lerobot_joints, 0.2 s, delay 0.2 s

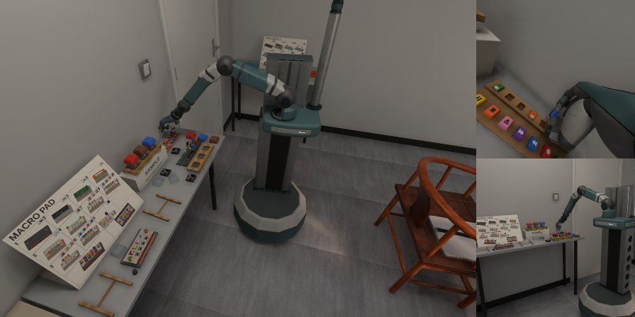R joints 91 59 81 -3 5, 71 -699 795, 5 -9 -99, -7 -99 9, 3, tips 18 34 106, 19 59 108, 7 44 67. Torso joints 617. Base. Camera 1259 -62 1691, -75 -12 -65, -16 99 1
{"j1.pos": 90.6, "j2.pos": 59.4, "j3.pos": 81.0, "j4.pos": -2.6, "j5.pos": 4.6, "grip.pos": 3, "thumb_x.pos": 18.2, "thumb_y.pos": 33.8, "thumb_z.pos": 106.2, "index_x.pos": 18.9, "index_y.pos": 59.5, "index_z.pos": 108.3, "middle_x.pos": 6.7, "middle_y.pos": 43.8, "middle_z.pos": 67.0, "t1.pos": 616.8, "forward.pos": 0.0, "left.pos": 0.0, "turn_left.pos": 0.0}

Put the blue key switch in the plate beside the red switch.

{"j1.pos": 90.6, "j2.pos": 58.6, "j3.pos": 81.4, "j4.pos": -2.0, "j5.pos": 4.6, "grip.pos": 0, "thumb_x.pos": 18.8, "thumb_y.pos": 42.5, "thumb_z.pos": 102.1, "index_x.pos": 20.2, "index_y.pos": 50.4, "index_z.pos": 103.2, "middle_x.pos": 6.7, "middle_y.pos": 44.8, "middle_z.pos": 62.9, "t1.pos": 616.8, "forward.pos": -0.1, "left.pos": 0.0, "turn_left.pos": 0.0}
